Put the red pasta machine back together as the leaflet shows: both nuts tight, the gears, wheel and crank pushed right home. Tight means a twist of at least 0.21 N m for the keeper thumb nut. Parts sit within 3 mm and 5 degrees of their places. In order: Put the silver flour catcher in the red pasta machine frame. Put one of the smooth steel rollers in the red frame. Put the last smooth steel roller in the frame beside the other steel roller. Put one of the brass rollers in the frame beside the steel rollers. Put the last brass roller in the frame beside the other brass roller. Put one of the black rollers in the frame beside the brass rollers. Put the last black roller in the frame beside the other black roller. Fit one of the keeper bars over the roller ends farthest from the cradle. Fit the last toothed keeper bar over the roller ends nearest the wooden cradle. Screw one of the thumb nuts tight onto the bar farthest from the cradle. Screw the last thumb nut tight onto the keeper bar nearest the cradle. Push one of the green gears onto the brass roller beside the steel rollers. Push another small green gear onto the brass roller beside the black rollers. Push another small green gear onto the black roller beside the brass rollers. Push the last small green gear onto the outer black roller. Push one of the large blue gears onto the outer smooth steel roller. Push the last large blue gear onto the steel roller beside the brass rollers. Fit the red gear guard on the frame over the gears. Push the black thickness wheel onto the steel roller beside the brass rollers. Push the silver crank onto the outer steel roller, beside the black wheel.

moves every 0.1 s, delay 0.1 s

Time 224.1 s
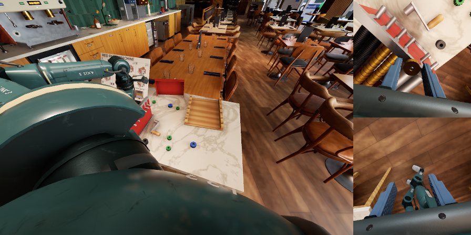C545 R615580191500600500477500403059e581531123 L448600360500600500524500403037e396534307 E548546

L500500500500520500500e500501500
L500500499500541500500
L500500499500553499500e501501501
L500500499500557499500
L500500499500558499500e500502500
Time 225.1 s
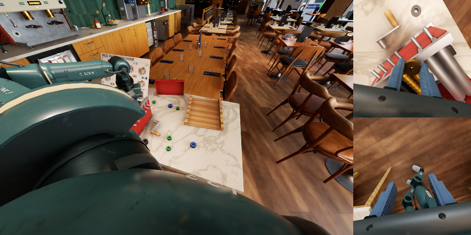C545 R615580191500600500477500403059e581531123 L448601360500600500402500479027e396534308 E548546

L500500499500558499500e499500498
L500500499500558500500
L500500499500558499500e500502500
L499500499500558499500
L499500499500558499500e499500498
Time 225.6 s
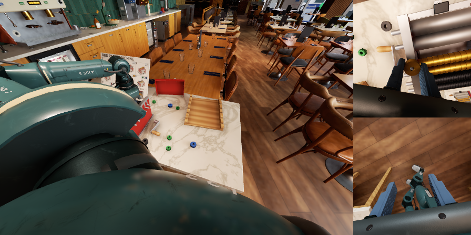C545 R615580191500600500477500403059e581532123 L448601360500600500435500576027e396534307 E548546

L499500499500558500500
L499500499500558500500
L499500499500559500500e499501499
L499500500500558500500
L500500500500558500500
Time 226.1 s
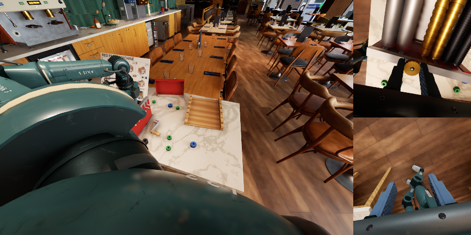C545 R615579191500600500477500403059e581531123 L448600360500600500538500593027e396533307 E548546

L500500500500558499500e499500499
L500500500500558499500
L500500500500558499500e500500500
L500500500501558499500
L500500500501556499500e499500498
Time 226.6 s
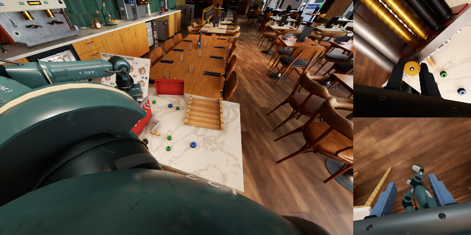C545 R615580191500600500477500403059e581531123 L448600360500600500598500521027e396533308 E548546

L500500500500548500500
L500500500500536500500
L500500500500520500500
hold
hold
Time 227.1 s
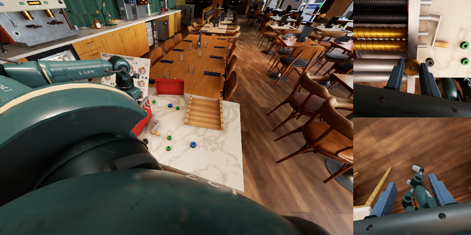C545 R615580191500600500477500403059e581531123 L448600360500600500585500448027e396532308 E548546

hold
L500500500500487500510e499504499
L500500500500473500500
L500500500500460500500
L500500500500451500500e501501501
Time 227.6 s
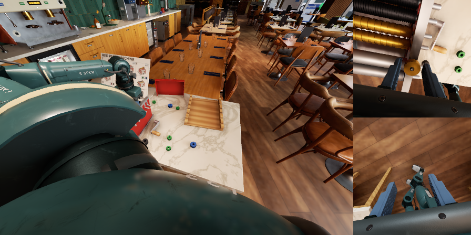C545 R615580191500600500477500403059e581531123 L448600360500600500596500472037e396533308 E548546

L500500500500446500500
L499500500499445500500e501501501
L499500499499446501500
L500500500500446501500e499502499
L500500500500445500500
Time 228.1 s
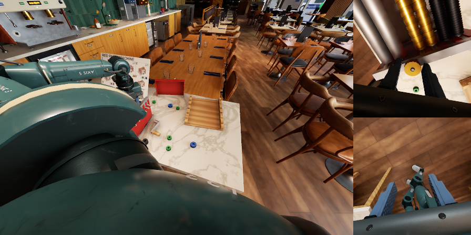C545 R615580191500600500477500403059e581531123 L448600360500600500575501566037e396533308 E548546

L500500500500445500500
L500500499500445501500e500501500
L501500499500445501500
L500500500500445500500
L500500500500446500500e500502500
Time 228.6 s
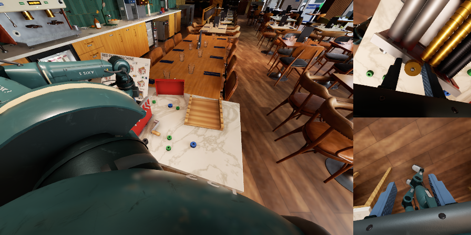C545 R615580191500600500477500403059e581531123 L448600360499600500483500599037e396533308 E548546

L500500500500446500500
L500500500500446500500
L500500500499445501500e500502501
L500500500499445501500
L500500500500445500500
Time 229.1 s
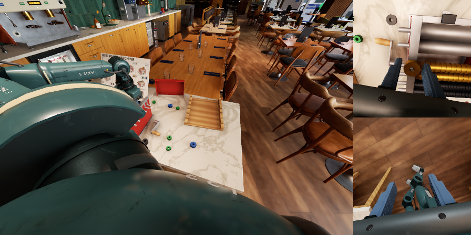C545 R615580191500600500477500403059e581531123 L448601360500600500407500537037e396534307 E548546

L500500500500445500500e499501498
L501500500500445501500
L501500501500447501500
L500500500500456500500e501501501
L500500500500469500479
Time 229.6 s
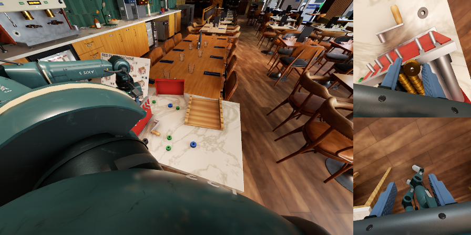C545 R615579190500600500477500403059e581531123 L448600360500600500414500449037e396533308 E548546

L500500500500493500500
L500500500500518500500
L500500500500537500500e499501499
L499500500500547500500
L500500500500551500500
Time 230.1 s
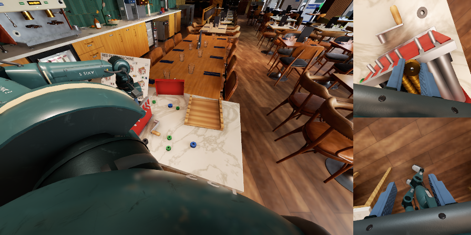C545 R615580191500600500477500403059e581531123 L448600360500600500408500460027e396534307 E548546

L500500500500552499500e500501500
L500500500500553499500
L500500500500553499500
L500500500500552499500e500501500
L500500500500552499500
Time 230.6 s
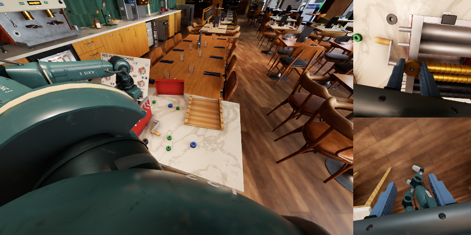C545 R615580191500600500477500403059e581531123 L448600360499600500411499545027e396533308 E548546

L500500500500552499500
L500500500500552499500e498501497
L500500500500552499500
L500500500500552499500
L500500500500552499500e501500501
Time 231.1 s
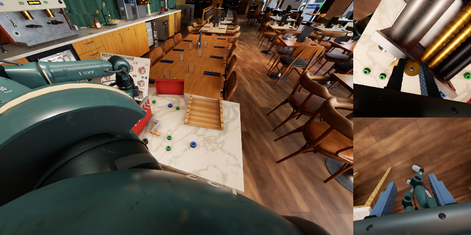C545 R615579190500600500477500403059e581531123 L448600360499600500496500600027e396533308 E548546

L500500499500551499500
L500500499500543499500
L500500499500532500500
L500500499500517500500e500502500
L500500499499506500500
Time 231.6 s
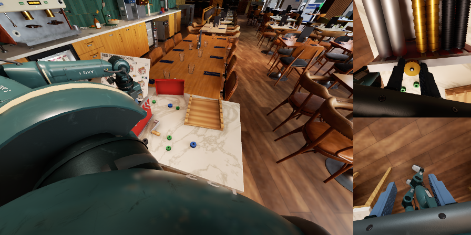C545 R615579191500600500477500403059e581531123 L448600360500600500566500575027e396532307 E548546

hold
hold
L500500499500507500500
L500500499500515500500
L500500499500519500500
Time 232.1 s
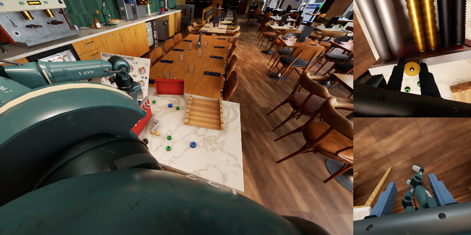C545 R615579191500600500477500403059e581531123 L448600360500600500573500569027e396533307 E548546

L500500499500519500500
L500500499500517500500
L500500499500515500500
L500500499500513500500e499503499
L500500499500511500500
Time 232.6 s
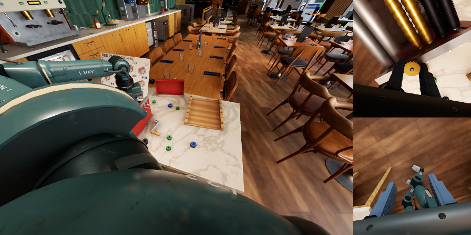C545 R615579191500600500477500403059e581531123 L448600360500600500590500543027e396532308 E548546

L500500499500510500500
L500500499500510500500
L500500499500511499500
L500500499500511499500
L500500499500511500500
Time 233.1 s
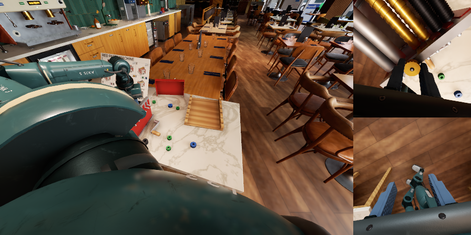C545 R615580191500600500477500403059e581531123 L448601360500600500597500525027e396533308 E548546

L500500499500511500500
L500500499500511500500
L500500499500511500500
L500500499500511500500
L500500499500510500500
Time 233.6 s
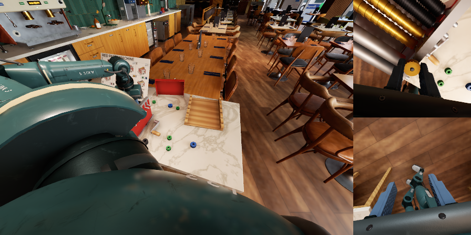C545 R615580191500600500477500403059e581531123 L448601360500600500600500506027e396533308 E548546

L500500500499508500500e500504501
L500500500499506500500
L500500500500505500500
L500500500500505500500
L500500500500504500500
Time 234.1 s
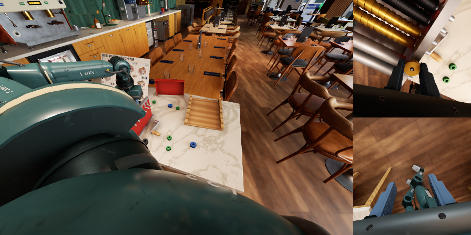C545 R615580191500600500477500403059e581531123 L448601360500600500600500495027e396534308 E548546

L500500500500504500500
L500500500500500500500
hold
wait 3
L500500500500502500500
L500500500500504500500
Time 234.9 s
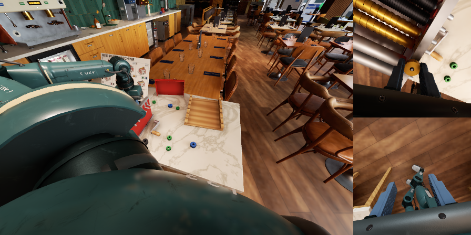C545 R615580191500600500477500403059e581531123 L448601360499600500600500492027e396533308 E548546

L500500500500504500500
L500500500500503500500
hold
hold
L500500500500501500514
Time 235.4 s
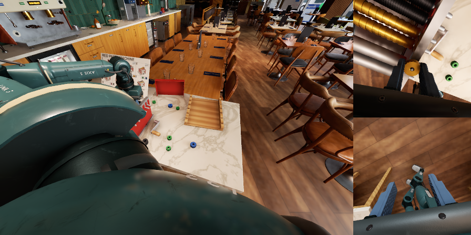C545 R615580191500600500477500403059e581531123 L448601360499600500599500489027e396533308 E548546

hold
hold
hold
L500494500
L500483500
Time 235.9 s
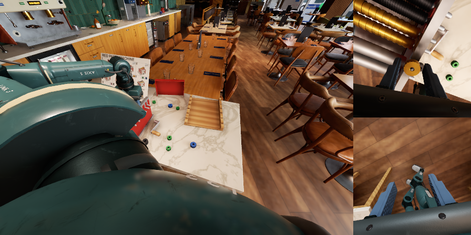C545 R615580191500600500477500403059e581531123 L448601360499600500599501488041e396533308 E548546

L502476503500495500500
L506476509500487500500
L511485519500475500500e509504519
L516497528500462500500e514505527
L520507532499454500500e519505533
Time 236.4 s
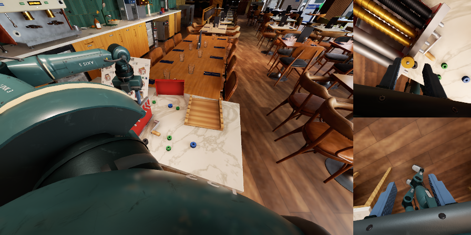C545 R615580191500600500477500403059e581531124 L451591365500600500600500508041e398534312 E548546

L522511532500452501500
L524512530500452501500
L525514527500451501500
L527516526501451501500
L527517524501452501500
